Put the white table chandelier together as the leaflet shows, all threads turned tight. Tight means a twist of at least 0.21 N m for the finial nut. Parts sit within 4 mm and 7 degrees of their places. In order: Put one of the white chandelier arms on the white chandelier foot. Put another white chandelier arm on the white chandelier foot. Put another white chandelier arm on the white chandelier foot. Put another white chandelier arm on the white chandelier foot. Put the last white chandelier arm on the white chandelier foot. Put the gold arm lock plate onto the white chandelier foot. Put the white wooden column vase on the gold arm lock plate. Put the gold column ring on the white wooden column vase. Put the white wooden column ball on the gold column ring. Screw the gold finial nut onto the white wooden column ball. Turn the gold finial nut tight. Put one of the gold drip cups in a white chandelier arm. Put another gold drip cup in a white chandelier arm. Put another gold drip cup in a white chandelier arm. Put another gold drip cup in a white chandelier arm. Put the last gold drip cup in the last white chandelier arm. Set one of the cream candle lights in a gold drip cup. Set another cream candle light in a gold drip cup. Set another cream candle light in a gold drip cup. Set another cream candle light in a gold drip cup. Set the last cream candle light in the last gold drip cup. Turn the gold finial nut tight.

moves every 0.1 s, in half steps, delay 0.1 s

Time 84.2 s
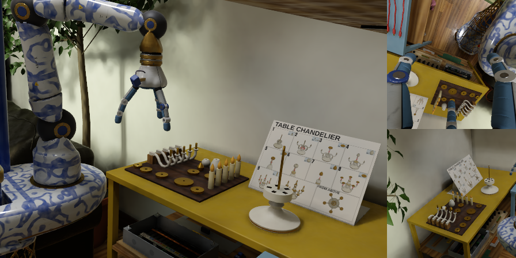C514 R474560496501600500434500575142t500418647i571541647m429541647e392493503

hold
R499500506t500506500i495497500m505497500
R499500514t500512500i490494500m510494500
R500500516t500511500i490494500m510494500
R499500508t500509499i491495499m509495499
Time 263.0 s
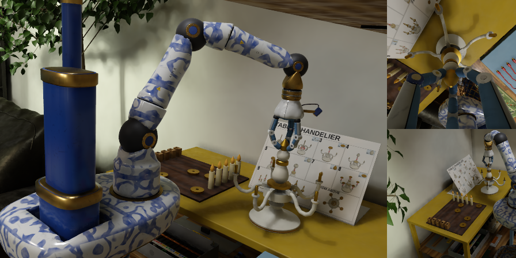C514 R580581529501600500446500416023t500480646i517507646m486513646e499501530

R503506503500512500500
hold
Rt501520490i470492483m519475484
hold
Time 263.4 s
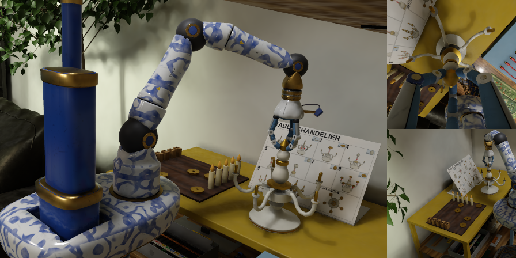C514 R580581529501600500441500420023t500480646i517508646m485512646e499501530

R501506502500502500500
R501508502501510502500t501520490i470493483m518474483
R503508503501518502500
R503508503500522500500
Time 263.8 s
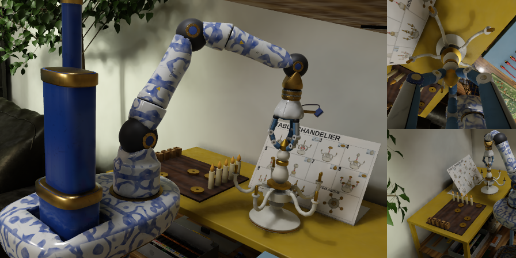C514 R580581529500600500436500424023t500480646i516508646m484512646e500502530

R501508504500520500500
R501508504500514500500
hold
Rt501520490i470494483m518474483
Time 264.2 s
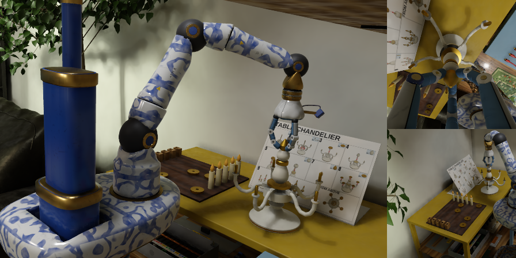C514 R580581529501600500429501430023t500480646i516508646m484512646e499502531

hold
Rt501515493i478492489m517481488
Rt500505498i492498497m506493497
Rt500499500i501500500m500500501
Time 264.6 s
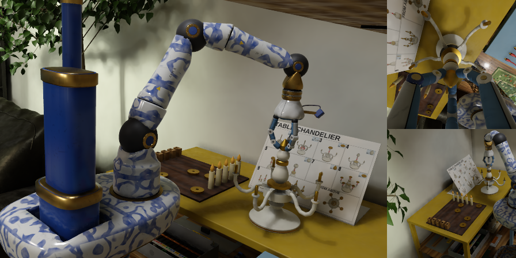C514 R580581529501600500428501430024t500479646i517508646m484512646e499502531

Rt500499500m499500500
Rt500498500i501501500m498500500
Rt500497500
Rt500494500i505503499m495502499
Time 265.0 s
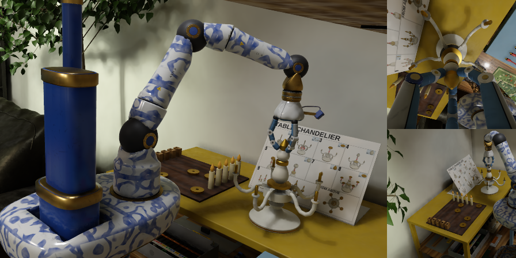C514 R580582529501600500428500430029t500478646i520510647m482514646e499502531

R500500500t500494500i507505499m492502499
Ri507506500m493502500
Ri503503501m496501501
R500496500t500499501
